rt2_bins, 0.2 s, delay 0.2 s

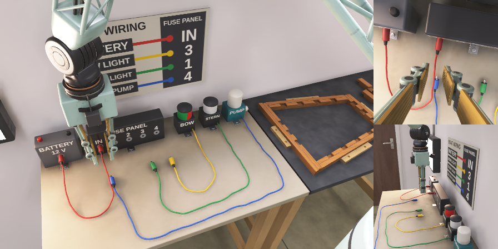R 525 -584 82, 2 -1 -100, -100 -3 -2, 31. Camera 504 5 735, -27 -66 -70, -93 36 2

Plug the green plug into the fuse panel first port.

0 96 139 126 128 128 132 209
